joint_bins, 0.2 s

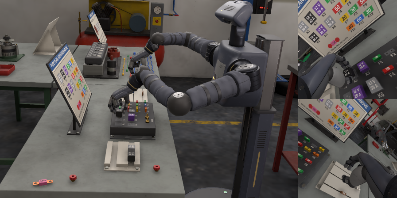R joints 95 78 -86 126 -113 74 -125, 480 -320 983, 0 0 -100, 100 -7 0, 23, tips 14 28 124, 24 66 125, 6 65 125, -10 40 66, -22 39 60. L joints 75 21 -77 95 42 -83 67, 593 15 895, 0 0 -100, -100 8 0, 25, tips 15 -28 124, 24 -67 125, 6 -68 125, -10 -42 56, -22 -42 51. Torso joints 629. Base. Camera 672 1611 1554, -13 -93 -35, -99 12 5

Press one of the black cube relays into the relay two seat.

128 128 128 128 128 128 128 60 128 128 128 128 128 128 128 128 128 128 128 128 128 128 128 127 128 128 127 127 129 128 26 128 128 128 128 128 128 128 128 128 128 128 128 128 128 128 128 128 128 128
